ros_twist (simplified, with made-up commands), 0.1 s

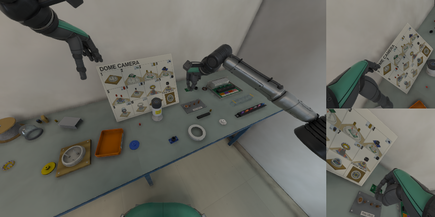R 669 -141 839, 1 0 -100, 96 28 1, 5, tips 15 33 125, 16 62 125, 6 44 66, -10 42 59, -22 41 53. L 552 239 1008, 0 0 -100, -100 0 0, 96, tips 15 12 123, 21 -106 124, 4 -106 125, -13 -107 122, -28 -104 102. Base. Head 0 32. Camera 201 0 1180, 68 0 -73, 0 -100 0

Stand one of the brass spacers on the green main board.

right_twist: {linear: {x: -0.044, y: 0.194, z: 0.104}, angular: {x: 0.00, y: -0.02, z: -0.48}}
right_gripper: {position: 0.000}
right_thumb: {thumb_x: 0.000, thumb_y: 0.000, thumb_z: 0.000}
right_index: {index_x: 0.000, index_y: 0.000, index_z: 0.000}
right_middle: {middle_x: 0.000, middle_y: 0.000, middle_z: 0.000}
right_ring: {ring_x: 0.000, ring_y: 0.000, ring_z: 0.000}
right_little: {little_x: 0.000, little_y: 0.000, little_z: 0.000}
left_twist: {linear: {x: 0.000, y: 0.000, z: 0.000}, angular: {x: 0.00, y: 0.00, z: 0.00}}
left_gripper: {position: 0.096}
left_thumb: {thumb_x: 0.000, thumb_y: 0.000, thumb_z: 0.000}
left_index: {index_x: 0.000, index_y: 0.000, index_z: 0.000}
left_middle: {middle_x: 0.000, middle_y: 0.000, middle_z: 0.000}
left_ring: {ring_x: 0.000, ring_y: 0.000, ring_z: 0.000}
left_little: {little_x: 0.000, little_y: 0.000, little_z: 0.000}
cmd_vel: {linear: {x: 0.000, y: 0.000}, angular: {z: 0.00}}
head: {pan: 0.00, tilt: 0.00}
